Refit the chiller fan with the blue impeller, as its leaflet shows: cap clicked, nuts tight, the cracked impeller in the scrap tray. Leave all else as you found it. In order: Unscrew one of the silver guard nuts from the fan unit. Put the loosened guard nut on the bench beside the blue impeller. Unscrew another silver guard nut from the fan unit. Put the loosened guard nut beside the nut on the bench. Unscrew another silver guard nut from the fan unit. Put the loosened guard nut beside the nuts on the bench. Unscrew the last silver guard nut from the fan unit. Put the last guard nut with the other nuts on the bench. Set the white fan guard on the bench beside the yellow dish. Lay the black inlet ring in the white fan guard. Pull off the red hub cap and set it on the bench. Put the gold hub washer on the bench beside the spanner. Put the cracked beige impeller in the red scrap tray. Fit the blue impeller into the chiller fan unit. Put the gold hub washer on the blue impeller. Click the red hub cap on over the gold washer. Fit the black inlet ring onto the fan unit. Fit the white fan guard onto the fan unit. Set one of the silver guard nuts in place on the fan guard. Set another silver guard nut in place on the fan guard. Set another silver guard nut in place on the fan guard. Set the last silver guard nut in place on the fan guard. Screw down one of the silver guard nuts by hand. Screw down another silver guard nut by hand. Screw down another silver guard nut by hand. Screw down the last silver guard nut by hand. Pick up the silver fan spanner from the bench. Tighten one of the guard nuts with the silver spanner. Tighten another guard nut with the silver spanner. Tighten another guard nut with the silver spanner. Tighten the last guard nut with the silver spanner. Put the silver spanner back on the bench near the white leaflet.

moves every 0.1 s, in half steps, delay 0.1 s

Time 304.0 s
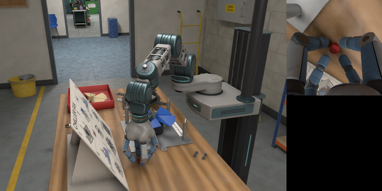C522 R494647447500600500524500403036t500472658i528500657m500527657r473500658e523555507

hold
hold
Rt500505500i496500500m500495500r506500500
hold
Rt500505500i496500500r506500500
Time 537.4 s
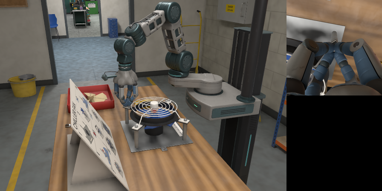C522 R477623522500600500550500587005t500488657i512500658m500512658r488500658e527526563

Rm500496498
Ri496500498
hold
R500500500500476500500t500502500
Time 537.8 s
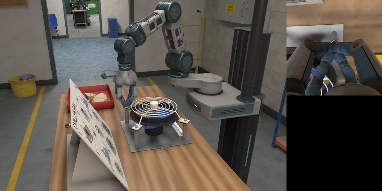C522 R477623522500600500555500584005t500488657i512500658m500512658r488500657e527526563

R500490500500432500500
R500488500500400500500t500501500e498504513
R500492500500388500500t500500499i499500499m500499499r501500499e496506513
R499498501500386500500t500499500i500500499m500500499r501500500e496506507
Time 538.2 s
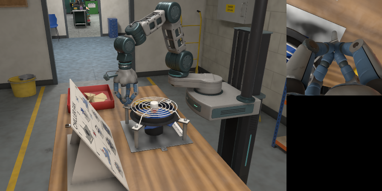C522 R477621522500600500494500600005t500488657i512500658m500512658r488500657e527526565

R499498499500388500500i501500500m500500499r500500501
R500500500500388500500i499500500m500499500r501500500
R501500501500386500500t500501500i499500500m500499500r501500500
R500500500500386500500i499500500
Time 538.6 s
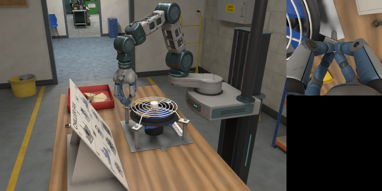C522 R477621522500600500429500571007t500487658i513500658m500513657r488500658e527527566

R500500500500388500500r500500499
R500500500500388500500
R500500500500388500500
R500500500500388500500r501500500
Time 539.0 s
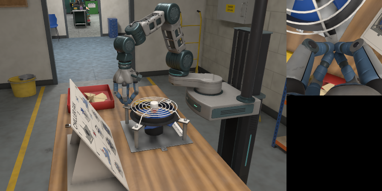C522 R477621522500600500401500485006t500487658i513500658m500513658r487500658e527528567

R500500500500386500500
R500500500500386500500
R500500500501388501500
R500500500501388501500
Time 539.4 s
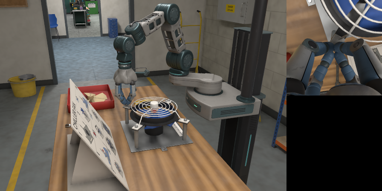C522 R477621522500600500445500417006t500487658i513500658m500513658r487500658e526528567

R500500500500388500500e496508507
R500500500500388500500
R501500501500386500500
R500500500500386500500
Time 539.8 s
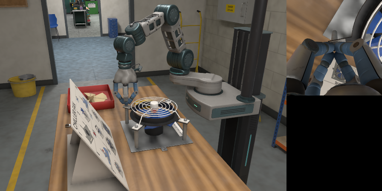C522 R477621522500600500525500403006t500487658i513500658m500513658r487500658e526529568

R499500499500388500500
R500500500500388500500
R500500500501388501500
R500500500501386501500
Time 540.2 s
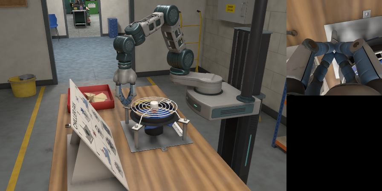C522 R477621522500600500583500444006t500487658i513500658m500513658r487500658e526530569

R500500500500386500500
R500500500500388500500
R500500500500388500500
R500506500500412500500
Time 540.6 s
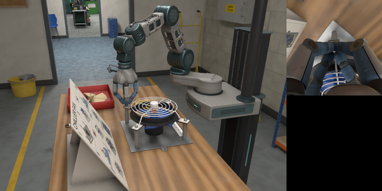C522 R477621522500600500594500534006t500487658i513500658m500513658r487500658e526530569

R500516500500456500500
R500516500500516500500e497510503
R500508500500574500500
R501506501499610501500
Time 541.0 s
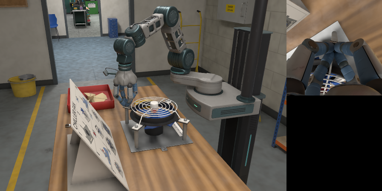C522 R477623522500600500595500530006t500487658i513500658m500513658r487500658e525531569

R500506500500622500500
R500506500500624500500r501500499
R500506500500624500500
R500506500500624500500i498500499
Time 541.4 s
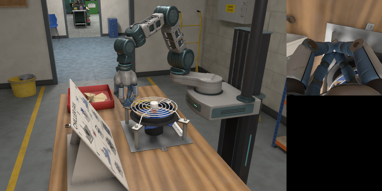C522 R477623522499600500583501445006t500487658i513500658m500513658r487500658e526530568

R500506500499624499500m500498500r502500499
R500506500499624499500t500501499
R500506500500624500500
R500506500501624499500i497500499m500498499
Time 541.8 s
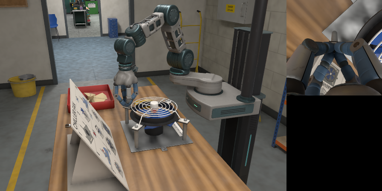C522 R477623522499600500509500400006t500487657i513500658m500513658r487500658e526529568

R500506500500624497500t500502500e496504499
R500506500499624499500
R500506500500624500500r503500499
R499506499500624500500t500502499m500498499
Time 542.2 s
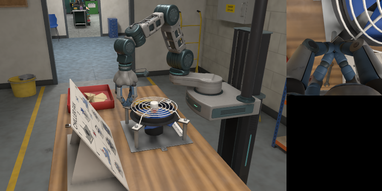C522 R477623522500600500428500431006t500488658i513500658m500512658r487500658e526529567

R499506499500624500500
R499506501500624500500
R500506500500624500500i497500498m500498499
R500506500499624499500
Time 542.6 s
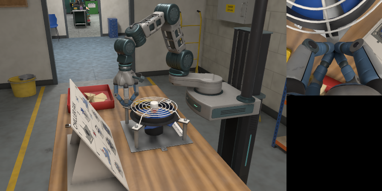C522 R477623522499600500401499514006t500488658i513500658m500512658r487500658e526528566

R499506501499624499500i496500498e497500500
R499506499500624500500r504500499
R500506500500624500500t500502499
R500506500500624500500m500497499
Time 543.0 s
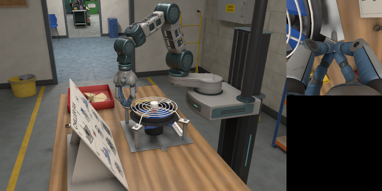C522 R477623522500600500449500586005t500488658i512500657m500512658r487500658e526527565

R499506501500624500500r504500498
R499506501500624500500
R500506500500626500500e499500496
R500506500500598500500i496500499
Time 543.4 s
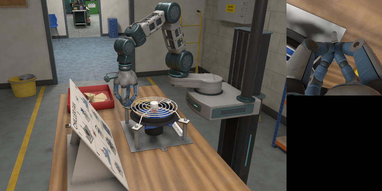C522 R477623522500600500536500593005t500488657i512500657m500512658r488500658e527526564

R499506501500550500500
hold
hold
hold
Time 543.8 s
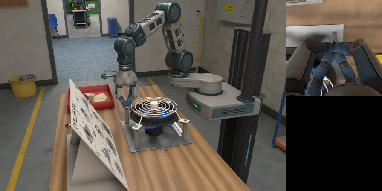C522 R477623522500600500555500584005t500488657i512500658m500512658r488500658e527526564

R500496500500456500500r504500498
R500488500500408500500
R500488500500388500500i498500499
R500494500500388500500t500501500i500500499m500499500r501500500
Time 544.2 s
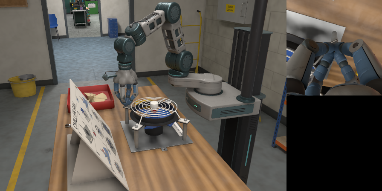C522 R477621522500600500505500600005t500488657i512500658m500512658r488500657e527526565

R500498500500388500500t500499500m500500499r499500500
R500500500500386500500t500499500i500500499m500500499r499500500
R499500501500386500500t500500499i499500500m500500499r501500500
R500500500500388500500t500501500m500499500r501500500
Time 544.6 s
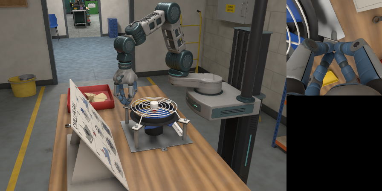C522 R477621522500600500429500570006t500487657i513500657m500513657r487500658e527527566

R500500500500388500500i499500500
R500500500501388501500m500499500
R500500500501388501500e496508507
R500500500500386500500
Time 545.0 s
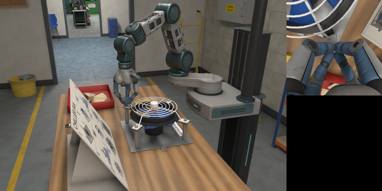C522 R477621522499600500400499495006t500488658i513500658m500513658r487500658e527528567

R501500501500386500500
R500500500500388500500
R500502497501388499500
R499502501501388499500
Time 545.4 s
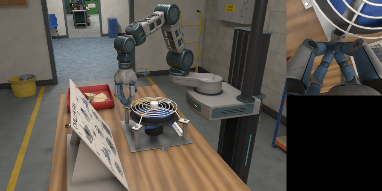C522 R477621522500600500429500430006t500488658i513500658m500513658r487500658e526528568

R499500501500388500500
R500498500500386500500
R501500499500386500500
R501500499500388500500
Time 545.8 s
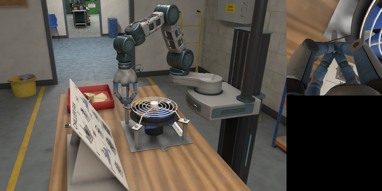C522 R477621522500600500515500401006t500488658i513500658m500513658r487500658e526529568

R500500500500388500500
R499500501500388500500
R500500500500386500500
R500500500499386501500
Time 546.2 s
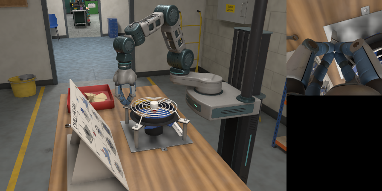C522 R477621522501600500577500436006t500488658i513500658m500513658r487500658e526529568

R500500500499388501500e501506507
R500500500500388500500
R500500500500388500500
R500502500500394500500
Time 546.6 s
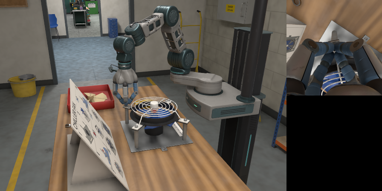C522 R477621522500600500597500524006t500488658i513500658m500513658r487500658e526531569

R501510501500432500500
R501518501500484500500
R500514500499546501500
R500506500500596500500
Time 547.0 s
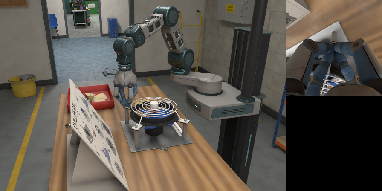C522 R477623522500600500592500539006t500488658i513500658m500513658r487500658e525531569

R500506500500620500500
R500506500500624500500r501500499e499504499
R500506500500624500500
R500506500501624499500m500498500
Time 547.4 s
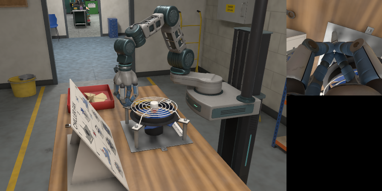C522 R477623522499600499589500454007t500487658i513500658m500513658r487500658e526531569

R500506500501624499500r502500499
R500506500500624500500t500501499i498500499m500498499
R500506500500624500500m500497499
R500506500500624500500
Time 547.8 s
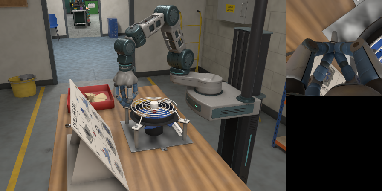C522 R477623522499600500520500402006t500487657i513500658m500513658r487500658e526530568

R500506500499624499500m500497499
R500506500499624499500r503500499
R499506501500624500500t500502500i498500499e496502499
R500506500501624499500
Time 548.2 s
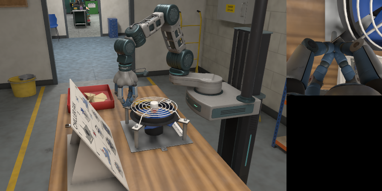C522 R477623522499600500436500424006t500487657i513500658m500513658r487500658e526529567

R500504500499624499500m500497498
R499506499499624499500t500502499i497500499
R500506500500624500500
R500506500500624500500m500497499
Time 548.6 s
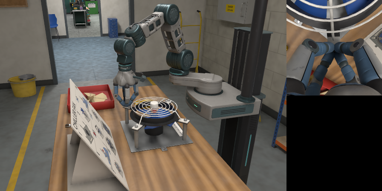C522 R477623522500600500400500492006t500488658i512500658m500512657r487500658e526528567

R499506499500624500500
R500506500500624500500t500502499m500496499
R500506500500624500500e499500499
R500506500500624500500r504500498
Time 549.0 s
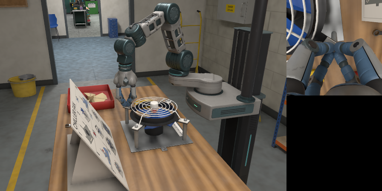C522 R477623522500600500440500580005t500488657i512500658m500512658r487500658e526527565

R499506501500624500500
R500506500500624500500
R500506500500624500500
R500506500500616500500i497500499
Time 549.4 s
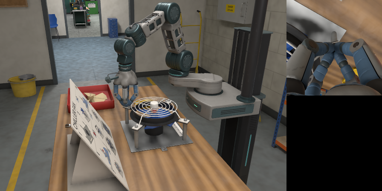C522 R477623522500600500525500597004t500488657i512500657m500511657r488500657e527527564

R500506500500574500500m500498499r503500499
R499506499500530500500
hold
Ri498500499
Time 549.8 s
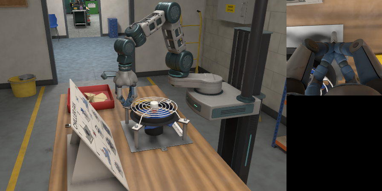C522 R477623522500600500555500583004t500488657i512500657m500512657r488500657e527526564

hold
R497494500500492500500t500488500i511500499m500511498r489500499
R490474501500480500500t500484500i516500499m500515498r485500499
R475462505500452500500m500514499
R456466512500416500500t500494500i507500500m500507501r493500500
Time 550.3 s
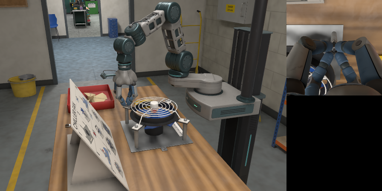C522 R476621522500600500549500587020t500479657i519500657m500519656r481500657e527526564

R440482517500392500500t500500501i502500501r498500501e465518507
R431496521500382500500t500501500
R429506525500380500500t500501500
R428512524500382500500
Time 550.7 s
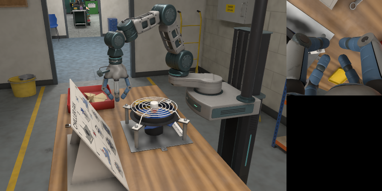C522 R463616526500600500468500595033t500474658i526500657m500526657r474500657e518531565

R429520519500382500500
R428524515499380501500
R428528509499380501500
R429530502500382503500
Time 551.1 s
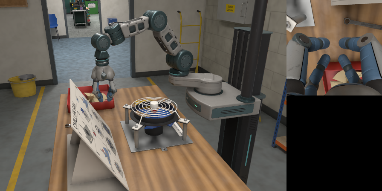C522 R447621530501600500407501536032t500474657i526500658m500526657r474500657e507539563

R432534494500382503500
R438536485501382501500e451562478
R444538477501394501500
R449540469499420501500
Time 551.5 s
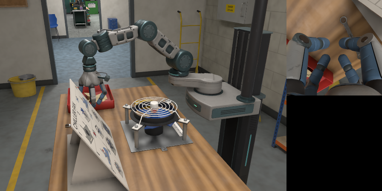C522 R435627529501600500408501462032t500474657i526500658m500526657r474500657e498548560

R459538462499450501500
R471534462500478503500
R483524472
R494510486
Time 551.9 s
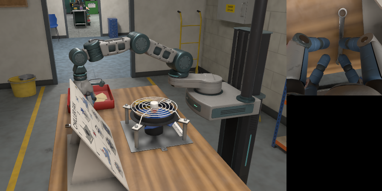C522 R426635521501600500431500428032t500474657i526500658m500526657r474500657e490562551

hold
hold
hold
R497516494
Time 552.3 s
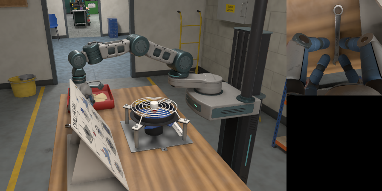C522 R425636520500600500431500428032t500474657i526500658m500526657r474500657e490562551

R494534489
R497548489
R499552493
R500544500
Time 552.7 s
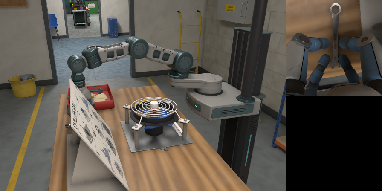C522 R425644518500600500431500428032t500474657i526500658m500526657r474500657e489566549

R500532500500500500500
R500516500
hold
hold
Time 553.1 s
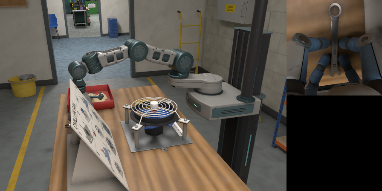C522 R425648518500600500431500428032t500474657i526500657m500526657r475500657e488567548

Rt500504500i496500500m500496500r504500500
hold
Rt500504500m500496500r505500500
Rt500504500i496500500m500496500r504500500
